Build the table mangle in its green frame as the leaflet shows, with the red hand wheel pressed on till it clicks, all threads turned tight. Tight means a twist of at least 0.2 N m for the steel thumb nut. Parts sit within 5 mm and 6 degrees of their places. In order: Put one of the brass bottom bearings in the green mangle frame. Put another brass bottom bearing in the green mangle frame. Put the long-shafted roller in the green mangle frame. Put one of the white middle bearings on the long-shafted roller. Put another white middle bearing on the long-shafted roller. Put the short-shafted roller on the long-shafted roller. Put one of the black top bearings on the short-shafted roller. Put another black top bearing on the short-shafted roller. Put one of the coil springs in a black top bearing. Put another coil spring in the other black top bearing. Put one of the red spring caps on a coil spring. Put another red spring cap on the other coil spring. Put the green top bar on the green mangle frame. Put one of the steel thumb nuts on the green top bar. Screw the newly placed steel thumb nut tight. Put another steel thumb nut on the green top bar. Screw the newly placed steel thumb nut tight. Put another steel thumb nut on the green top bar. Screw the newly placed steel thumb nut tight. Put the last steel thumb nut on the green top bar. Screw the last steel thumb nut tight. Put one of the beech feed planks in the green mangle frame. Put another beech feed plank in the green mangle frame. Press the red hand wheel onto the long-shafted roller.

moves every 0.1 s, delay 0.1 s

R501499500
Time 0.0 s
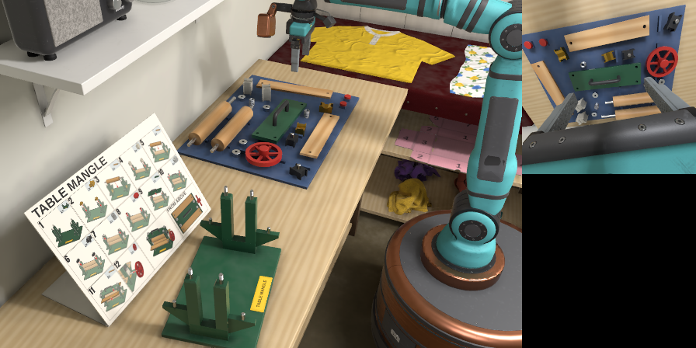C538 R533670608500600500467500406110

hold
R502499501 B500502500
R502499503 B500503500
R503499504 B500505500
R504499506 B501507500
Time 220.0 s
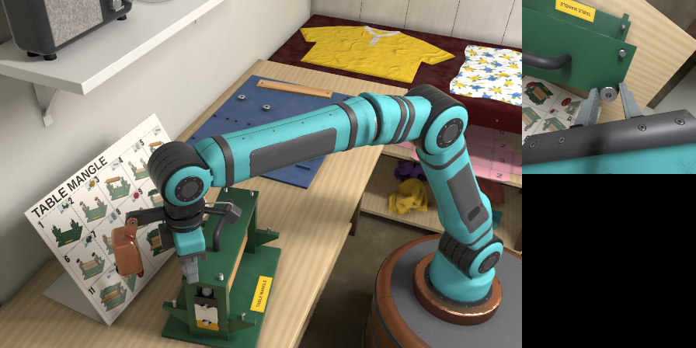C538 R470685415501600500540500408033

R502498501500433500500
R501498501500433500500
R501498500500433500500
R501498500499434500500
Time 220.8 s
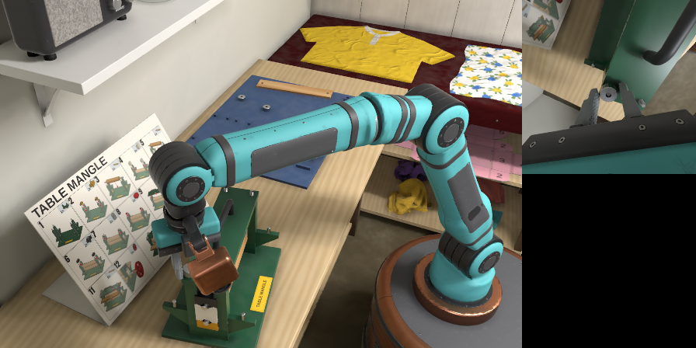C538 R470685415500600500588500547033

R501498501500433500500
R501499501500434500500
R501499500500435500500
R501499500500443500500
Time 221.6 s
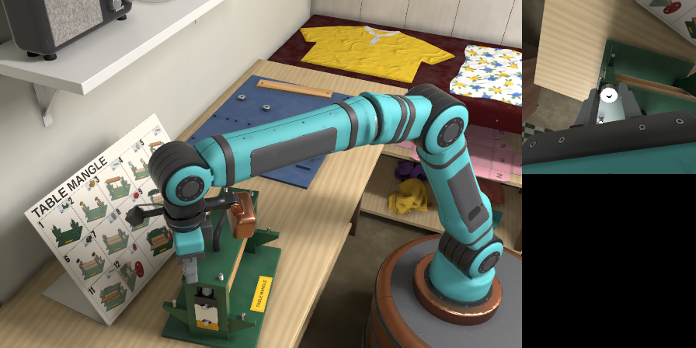C538 R470685416500600500472500596033

hold
hold
R501498500500514500480
R501498500500530500500
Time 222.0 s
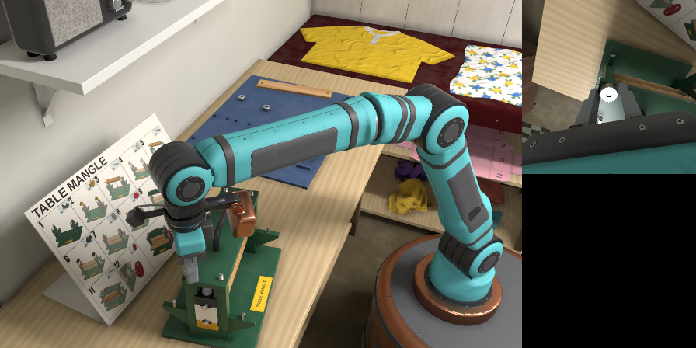C538 R470685416500600501473499596032

R501498500500548500500
R501499500500558500500
R501499501500564501500
R501499501500567501500
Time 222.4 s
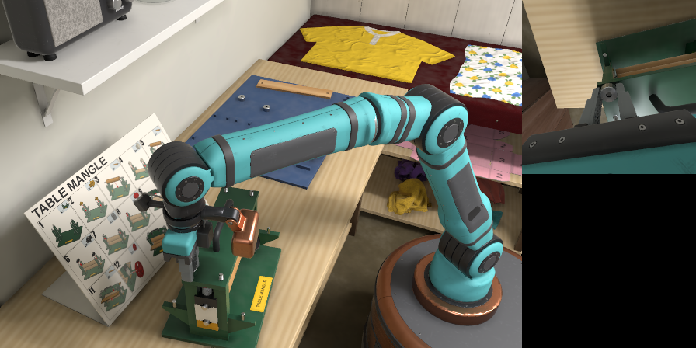C538 R470685415500600501540499592024

R501499501500567501500
R501499501500567500500
R502499501500566500500
R502499501500566500500
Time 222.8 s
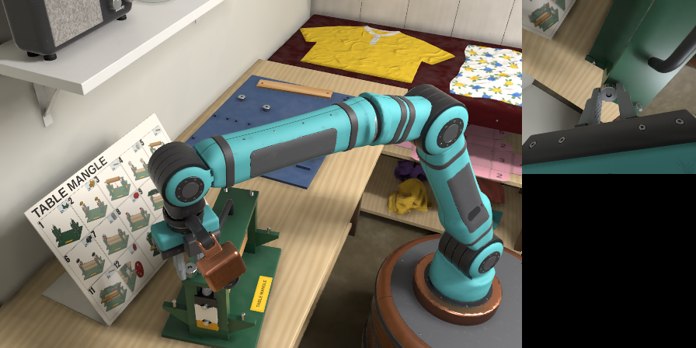C538 R470685415500600501591499542024

R502499501500566500500
R502499501500567500500
R502499501500567500500
R502499500500567500500
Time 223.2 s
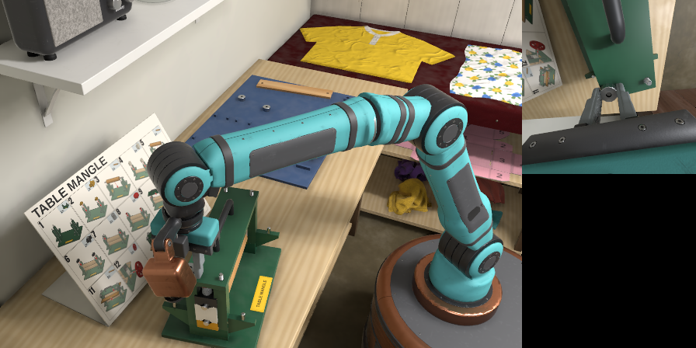C538 R470685415501600500593499462024

R502499500500566500500
R502499500500566500500
R502499500500566500500
R502499501500567500500
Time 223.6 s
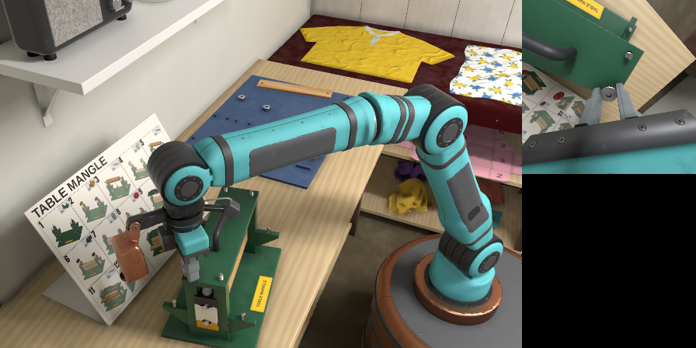C538 R470685415501600500536499407024

R502499500500567500500
R502499500500567500500
R502499500501566500500
R501499500500566500500
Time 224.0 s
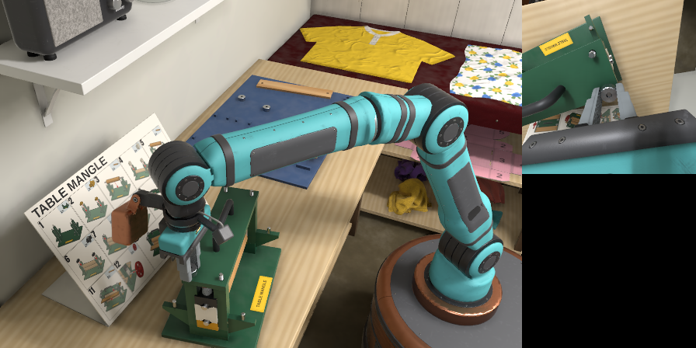C538 R470685415500600499455499411024

R501499500500566500500
R501499501500567500500
R501498501500567500500
R501498501500567500500
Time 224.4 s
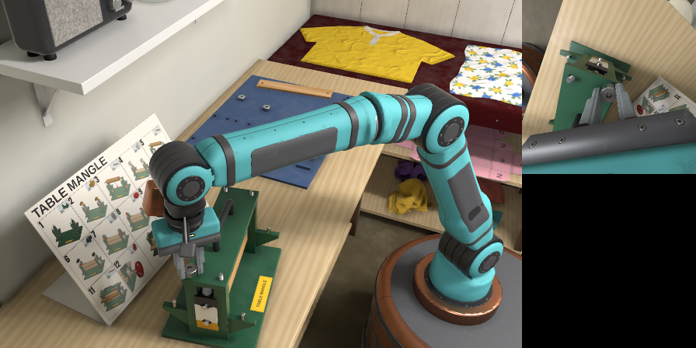C538 R470685415500600499404499472023

R501498501500567500500
R502498501500565500500
R502498501500557500500
R502498500500544500500
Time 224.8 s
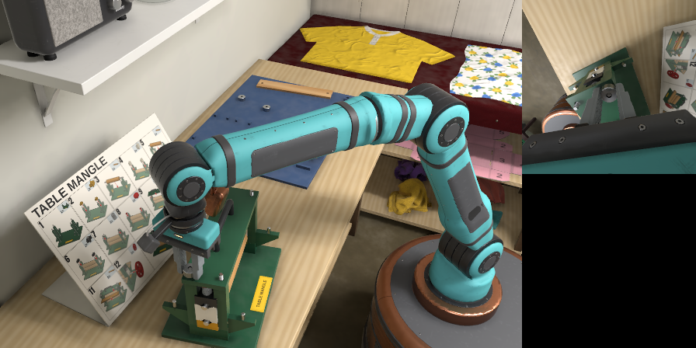C538 R470685415499600500414499551023

R502498501500515500500
R502498501500485500510
R501498501500459500500
R501498501500446500500
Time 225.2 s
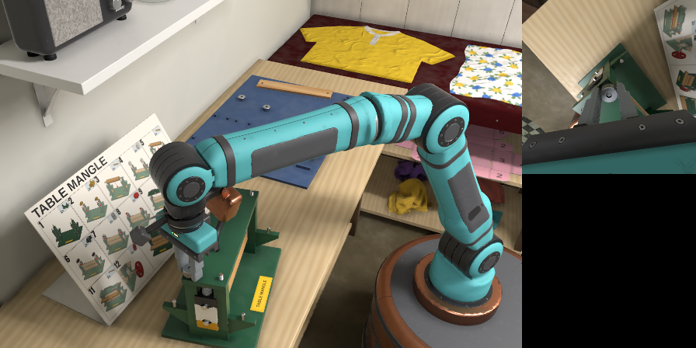C538 R470685416499600500421500562033

R501499500500441500500
R501499500500440500500
R502499500500439500500
R501498500500439500500
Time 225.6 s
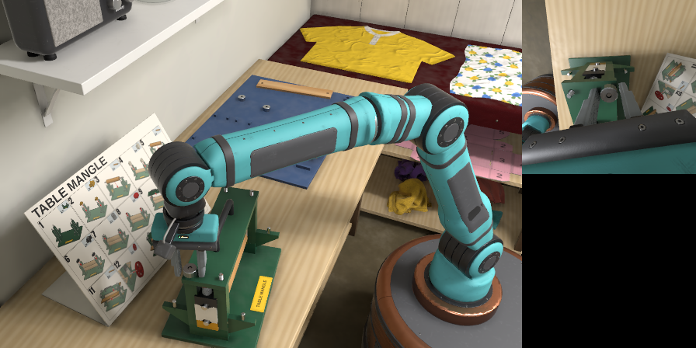C538 R470685415500600500401500485033

R502498500500439500500
R501498500500440501500
R502498501500440501500
R501498501500440500500
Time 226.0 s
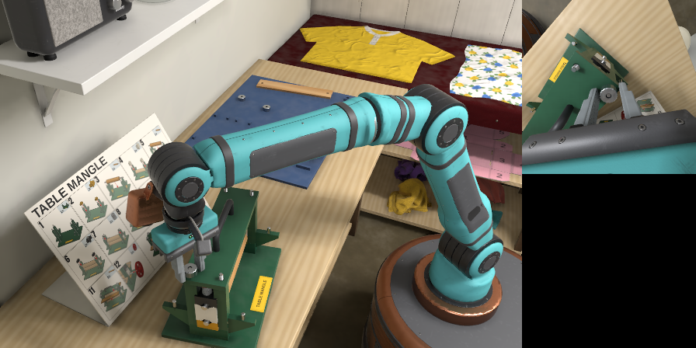C538 R470685415500600500438500422033

R502498501500439500500
R501499501499439500500
R502499501499439500500
R501498501499440500500
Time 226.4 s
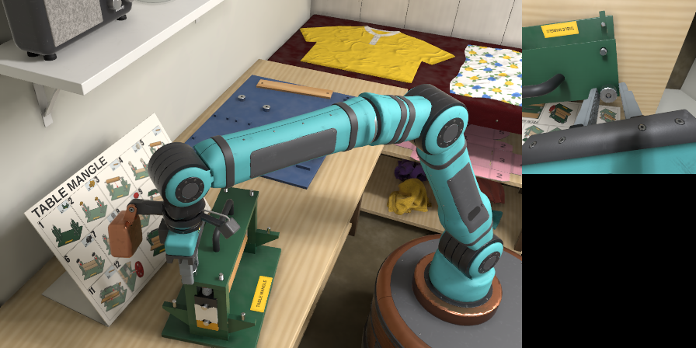C538 R470685415500600500509500400033

R501498500500440500500
R501498500500440500500
R502498501500440500500
R502498501499441500500
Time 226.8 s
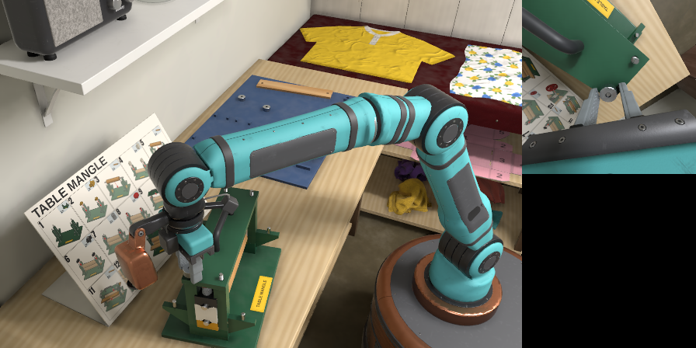C538 R470685415500600500567500426033

R502498501499446500500
R501498501500455500500
R501499501500472500500
R501499501500487500500
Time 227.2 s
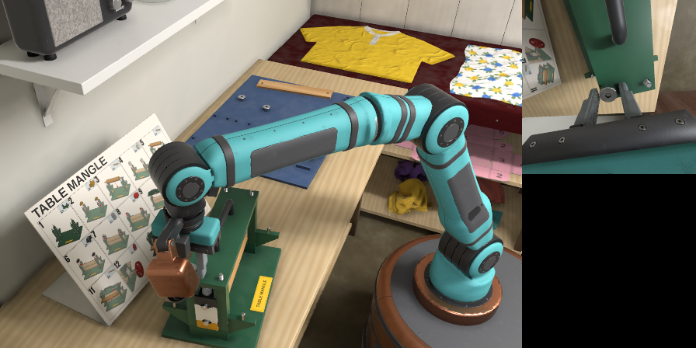C538 R470685415500600500598500481033

hold
hold
R501498500
R501498500500503500480
R501498500500514500500
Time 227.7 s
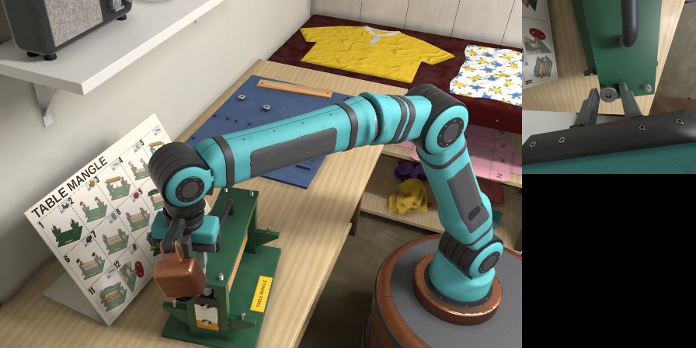C538 R470686415500600500599500487033

R502498500500528500500
R502498500500544500500
R502498500500554500500
R502498500500559500500
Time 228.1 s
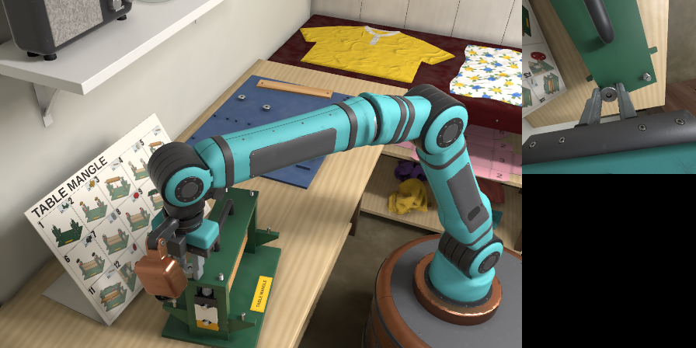C538 R470686415501600500588500452024

R502498500500560500500
R502498500500561500500
R502498500500561500500
R502498500500561500500
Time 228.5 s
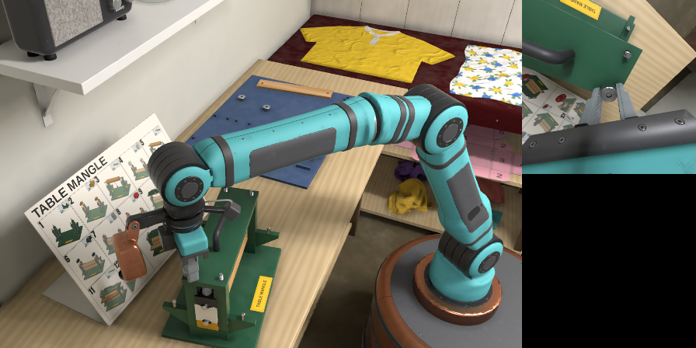C538 R470686415500600500523500403024

R502498500500561500500
R502498500500561500500
R502498500500560500500
R502498500500554500500
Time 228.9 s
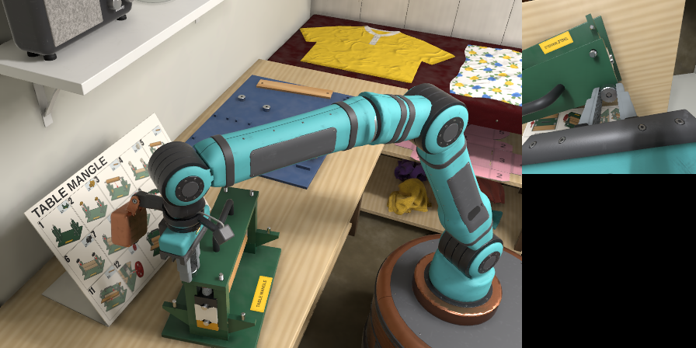C538 R470686416500600499458500409024

R502498500500546500500
R502498500500532500500
R502498500500521500500
R502498500500514500500
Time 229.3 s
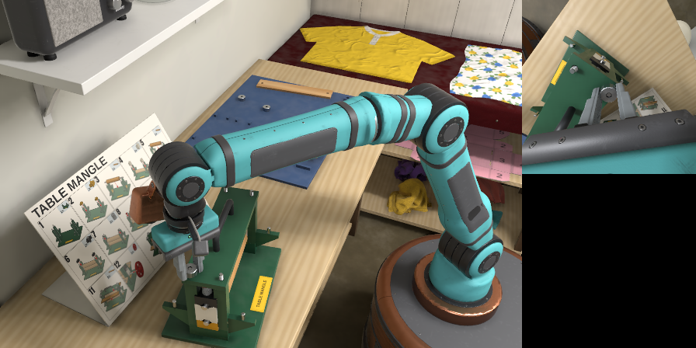C538 R470686416500600500419500442024

R502498500500512500500
R502498500500511500500
R502498500500511500500
R501498500500511500500
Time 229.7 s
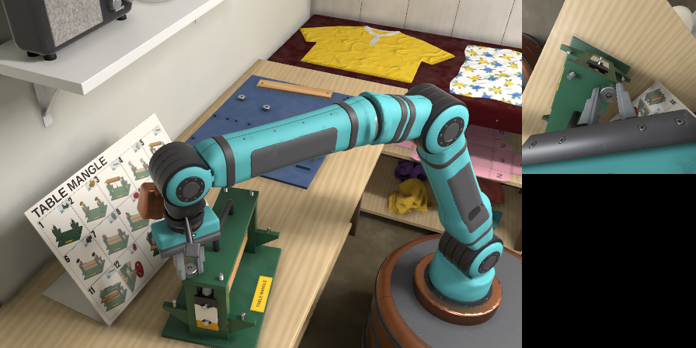C538 R470686416500600500411500455024

R501498500500511500500
R501498500500511500500
R501498500500511500500
R501498500500512500500
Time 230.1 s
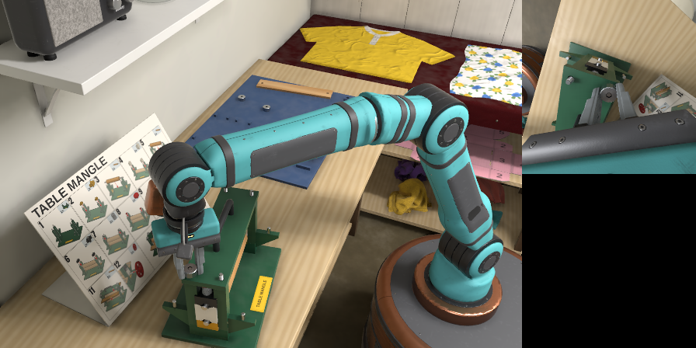C538 R470686416500600500405500468024

R501498500500512500500
R501498500500511500500
R501498500500511500500
R501498500500511500500
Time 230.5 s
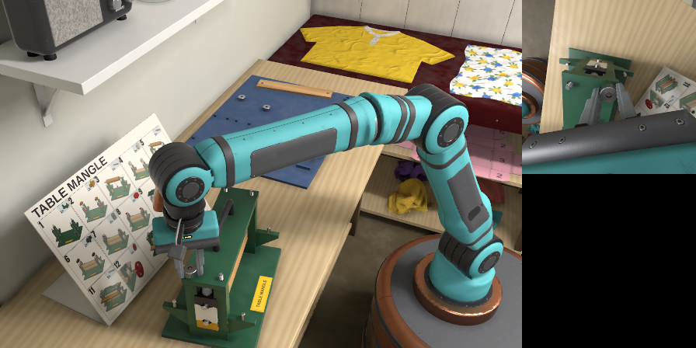C538 R470686416500600500402500481024

R501498500500511500500
R501498500499511500500
R501498500499511500500
R501498500500512500500
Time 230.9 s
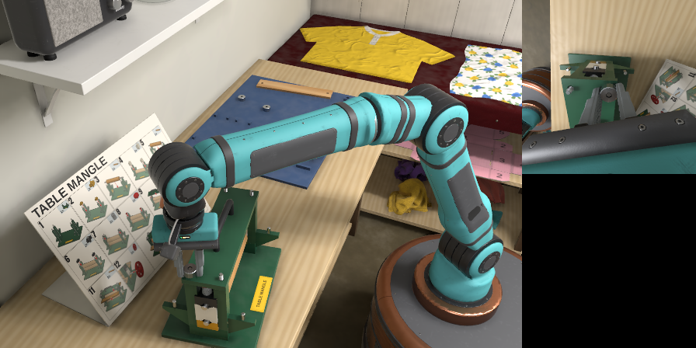C538 R470686416500600500400500495024

R501498500500512500500
R501498500500510500500
R501498500500507500500
R501498501500498500500
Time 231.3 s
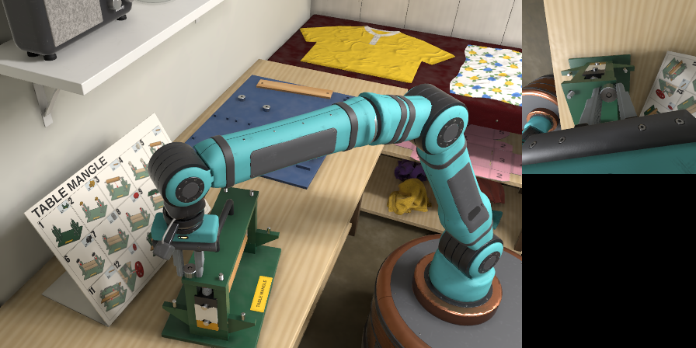C538 R470686416500600500400500508024

hold
hold
hold
hold
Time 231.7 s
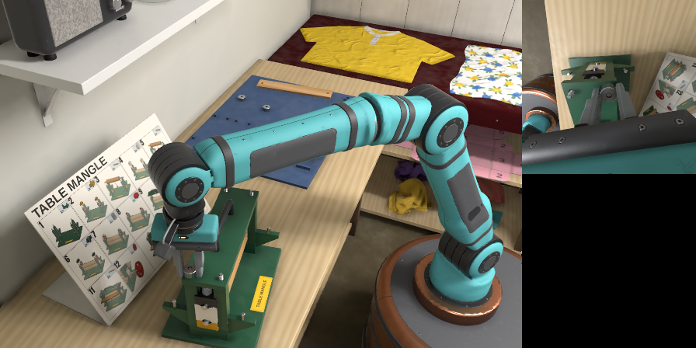C538 R470686416500600500400500504024

R501498501500503500500
R501498501500507500500
R501498501500511500500
R501498501500499500500
hold
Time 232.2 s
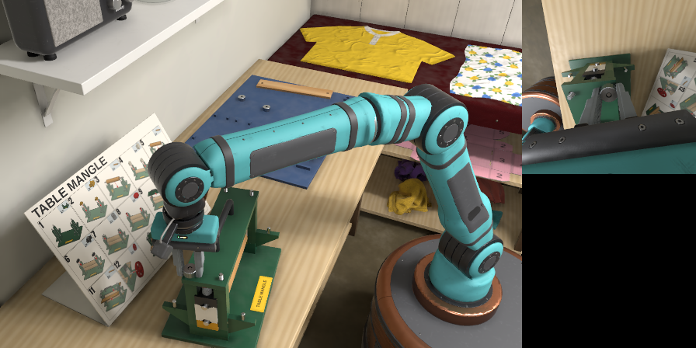C538 R470686416500600500401500511024

hold
hold
hold
R501498501500504500500
R501498501500508500500
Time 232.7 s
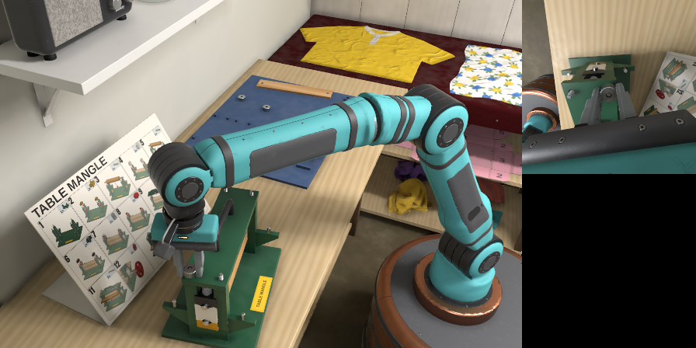C538 R470686416500600500400500505024

R501498501500511500500
R501498500500498500500
hold
hold
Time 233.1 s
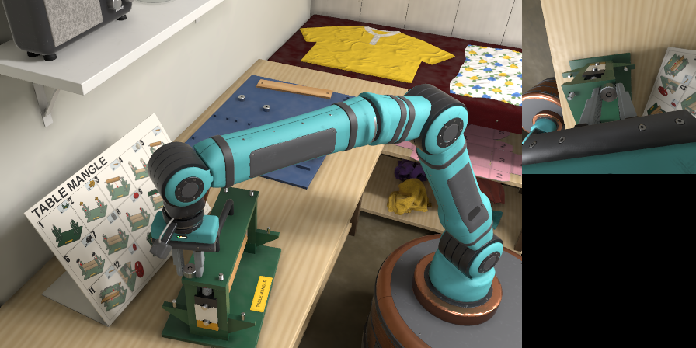C538 R470686416501600501400501507024

hold
hold
R501498501500504500500
R501498501500508500500
R501498501500512500500
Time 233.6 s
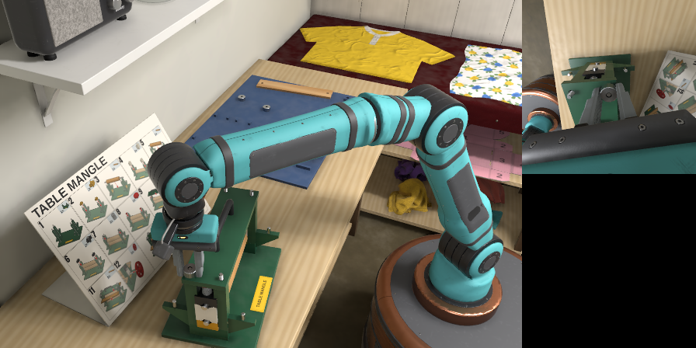C538 R470686416501600501400501509024

R501498500500498500500
hold
hold
hold
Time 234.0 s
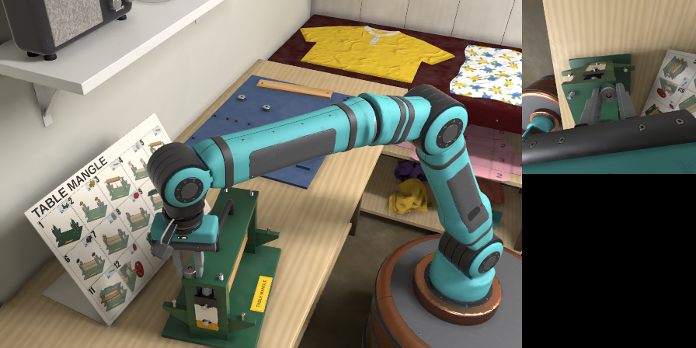C538 R470686416501600501400501508024

hold
R501498501500504500500
R501498501500508500500
R501498501500511500500
R501498500500498500500
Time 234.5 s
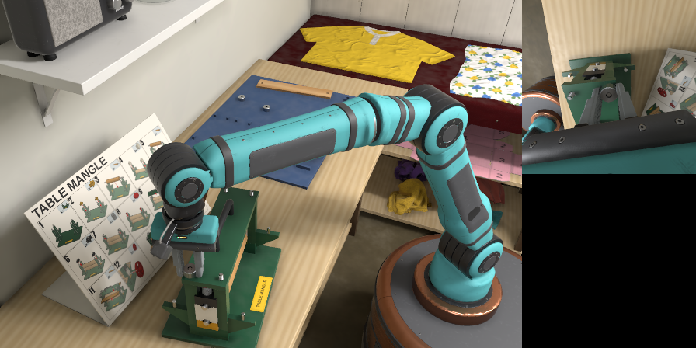C538 R470686416501600501401501512024

hold
hold
hold
hold
